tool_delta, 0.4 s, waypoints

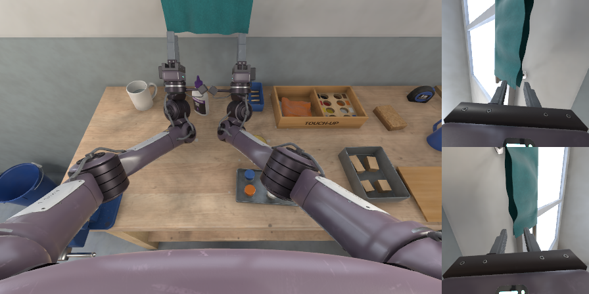R 61 314 589, 0 -77 64, 0 -64 -77, 36. L -140 307 587, 0 -77 64, 1 64 77, 36. Base. Head 0 56. Camera 608, 0 83 55, 100 0 0

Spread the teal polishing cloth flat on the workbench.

R496521512500500499500 L501481512500500501500 B500500500
